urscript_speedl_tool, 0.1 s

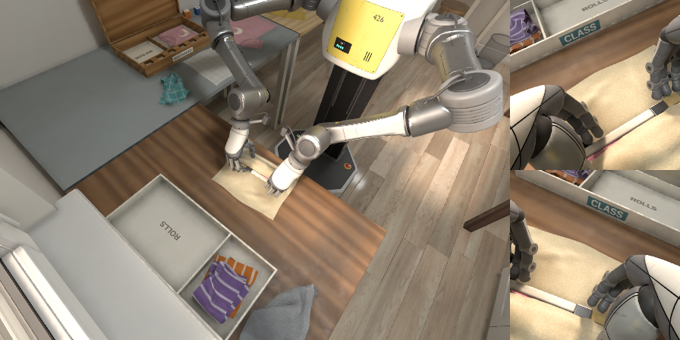R 20 743 536, 38 92 8, -60 32 -73, 44, tips 14 22 134, 25 81 135, 7 83 135, -12 82 131. L 120 744 465, 3 91 42, 59 -36 72, 40, tips 14 -23 134, 25 -79 135, 6 -80 135, -11 -77 131. Base. Camera 774, 5 83 56, 100 -6 0

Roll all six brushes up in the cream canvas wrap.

speedl(in_tool([-0.001, -0.013, 0.009, 0.05, 0.00, 0.02]), a=5) # right
rq_move(166) # right
set_thumb([0.000, 0.000, 0.000]) # right
set_index([0.000, -0.013, 0.000]) # right
set_middle([0.000, -0.011, 0.000]) # right
set_ring([0.000, -0.011, 0.000]) # right
speedl(in_tool([-0.004, 0.012, 0.004, 0.00, 0.00, 0.00]), a=5) # left
rq_move(171) # left
set_thumb([0.000, 0.000, 0.000]) # left
set_index([0.000, 0.000, 0.000]) # left
set_middle([0.000, 0.018, 0.004]) # left
set_ring([0.000, 0.010, 0.000]) # left
set_base([0.000, 0.000, 0.00])
